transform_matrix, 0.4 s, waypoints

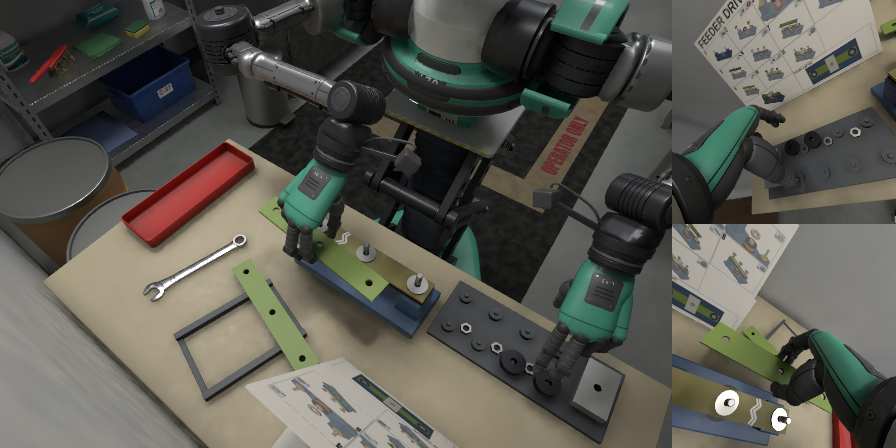R 503 27 998, -1 0 -100, 99 -10 -1, 35, tips 15 21 124, 24 71 126, 6 71 125, -10 43 56, -22 42 51. L 408 377 952, 0 0 -100, -98 -18 0, 96, tips 16 10 124, 24 -103 125, 7 -104 126, -10 -40 66, -21 -39 60. Base. Camera 772 282 1542, -46 -38 -80, -60 80 -3
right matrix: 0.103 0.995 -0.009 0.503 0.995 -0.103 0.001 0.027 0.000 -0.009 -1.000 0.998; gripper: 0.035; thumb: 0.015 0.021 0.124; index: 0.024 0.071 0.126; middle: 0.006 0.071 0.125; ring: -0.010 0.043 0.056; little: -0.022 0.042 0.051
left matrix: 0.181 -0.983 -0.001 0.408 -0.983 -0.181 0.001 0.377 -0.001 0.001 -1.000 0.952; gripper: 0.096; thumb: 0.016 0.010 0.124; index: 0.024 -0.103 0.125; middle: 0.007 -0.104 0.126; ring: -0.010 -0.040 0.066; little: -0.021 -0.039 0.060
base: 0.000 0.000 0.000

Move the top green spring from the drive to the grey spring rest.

right matrix: 0.230 0.973 -0.002 0.584 0.973 -0.230 0.004 -0.028 0.003 -0.003 -1.000 0.989; gripper: 0.020; thumb: 0.016 0.038 0.120; index: 0.023 0.061 0.123; middle: 0.006 0.063 0.123; ring: -0.011 0.043 0.056; little: -0.021 0.041 0.052
left thumb: 0.015 0.010 0.124; middle: 0.007 -0.103 0.126
